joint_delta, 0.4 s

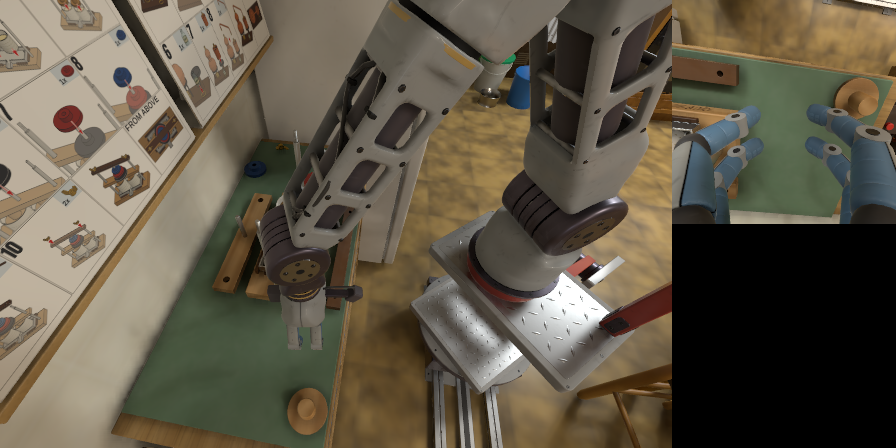R joints 14 24 126 1 31 -75, 681 -103 132, 0 1 -100, 51 86 1, 43, tips 18 -30 146, 18 30 147, -18 30 147, -18 -30 147. Torso joints 454. Base. Camera 742 97 688, -31 -53 -79, -86 51 0

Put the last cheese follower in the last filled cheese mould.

R397568442504488482500t500500500i500501500m500501500r500499500
